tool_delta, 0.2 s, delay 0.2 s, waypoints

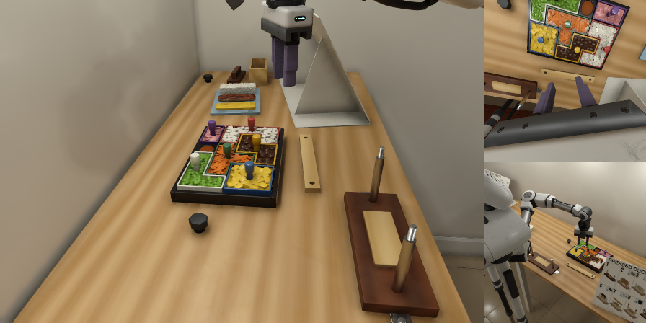R 68 208 654, 0 100 0, -31 0 95, 40. Base. Camera 407, -2 51 86, 100 4 0

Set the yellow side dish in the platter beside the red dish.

done
